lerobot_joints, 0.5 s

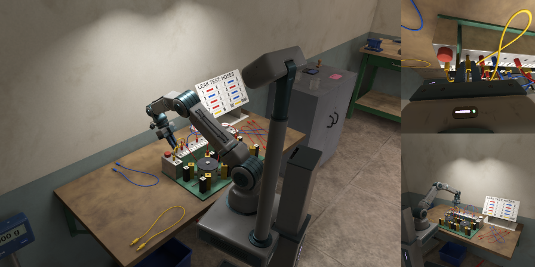R joints 4 52 -18 74 2 88 158, 544 -160 146, -55 -2 -83, 3 -100 0, 13. Torso joints 583. Base. Camera -320 988 1094, 45 -73 -52, -85 -53 1
{"j1.pos": 4.0, "j2.pos": 51.5, "j3.pos": -18.1, "j4.pos": 73.9, "j5.pos": 2.4, "j6.pos": 87.9, "j7.pos": 157.8, "grip.pos": 11, "t1.pos": 583.4, "forward.pos": 0.0, "left.pos": 0.0, "turn_left.pos": 0.0}

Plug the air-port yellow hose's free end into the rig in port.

{"j1.pos": 4.1, "j2.pos": 52.4, "j3.pos": -18.1, "j4.pos": 74.1, "j5.pos": 2.7, "j6.pos": 86.9, "j7.pos": 157.9, "grip.pos": 0, "t1.pos": 583.4, "forward.pos": -0.1, "left.pos": -0.1, "turn_left.pos": 0.0}
